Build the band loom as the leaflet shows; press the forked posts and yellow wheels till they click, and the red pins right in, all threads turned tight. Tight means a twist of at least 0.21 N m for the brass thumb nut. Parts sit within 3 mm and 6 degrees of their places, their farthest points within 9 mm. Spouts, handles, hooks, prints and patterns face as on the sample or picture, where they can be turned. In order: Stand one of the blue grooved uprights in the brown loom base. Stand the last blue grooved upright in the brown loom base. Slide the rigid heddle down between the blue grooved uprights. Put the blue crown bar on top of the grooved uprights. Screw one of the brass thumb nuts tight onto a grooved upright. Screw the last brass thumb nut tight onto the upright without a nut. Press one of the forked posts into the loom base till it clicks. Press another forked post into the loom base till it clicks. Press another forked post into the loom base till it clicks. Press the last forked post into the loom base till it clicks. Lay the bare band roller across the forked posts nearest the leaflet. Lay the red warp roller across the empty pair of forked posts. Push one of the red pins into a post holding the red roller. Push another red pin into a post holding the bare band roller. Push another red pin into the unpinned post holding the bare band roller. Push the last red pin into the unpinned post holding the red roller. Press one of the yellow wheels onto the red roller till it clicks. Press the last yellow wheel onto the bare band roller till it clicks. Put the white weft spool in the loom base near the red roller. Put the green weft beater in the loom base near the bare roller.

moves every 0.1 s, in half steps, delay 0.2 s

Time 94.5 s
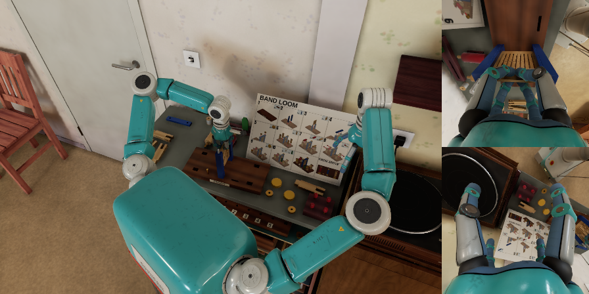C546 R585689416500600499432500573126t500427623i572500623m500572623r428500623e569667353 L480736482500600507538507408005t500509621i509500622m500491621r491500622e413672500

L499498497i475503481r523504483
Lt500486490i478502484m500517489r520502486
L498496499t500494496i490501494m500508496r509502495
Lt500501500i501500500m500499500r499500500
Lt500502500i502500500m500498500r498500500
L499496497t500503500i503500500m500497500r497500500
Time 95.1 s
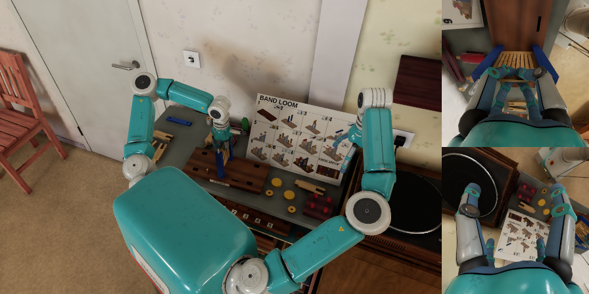C546 R585689416500600499432500573126t500427623i572500623m500572623r428500623e569667353 L480736482500600507538506408006t500510621i510500622m500491621r491500622e412672500

Lt500503500i504500500m500496500r497500500
Lt500510500i510500500m500490500r489500500
Lt500510501i510500501m500490501r489500501
Lr491500501
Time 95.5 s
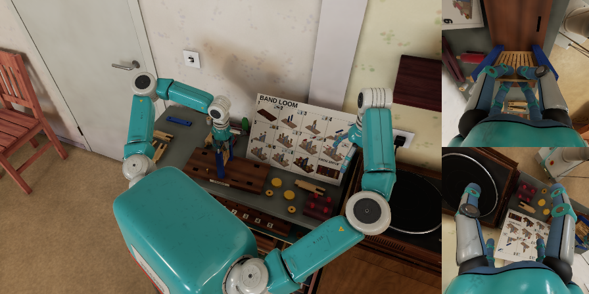C546 R585689416500600499432500573126t500427623i572500623m500572623r428500623e569667353 L480736482500600506538506408012t500513622i513500622m500488622r488500622e412672500

L498496499t500502501i503500501m500496501r496500501
L498486499t500509501i509500501m500490501r491500501
L498472499500498500500t500514500i515500500m500485500r485500500
L496454505501488498500t500513500i514500500m500486500
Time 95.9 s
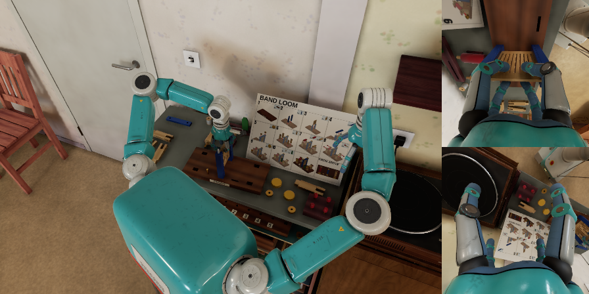C546 R585689416500600499432500573126t500427623i572500623m500572623r428500623e569667353 L480736482500600506538506408031t500522623i522500623m500478623r478500623e412672500

L490436513501476498500m500491500
L477424530499458497500r496500500
L464424548500440496500
L451436569500428496500e440488489
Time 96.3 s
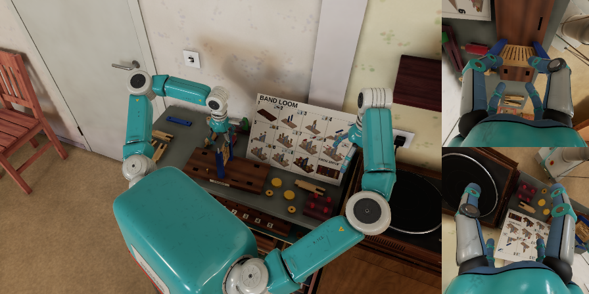C546 R585689416500600499432500573126t500427623i572500623m500572623r428500623e569667353 L478725484500600506550506414059t500536623i536500623m500464623r464500623e410670499

L441456584500420496500e435498489
L433478594500416496500e436512494
L430498599497416497500e439522497
L430514601497416497500
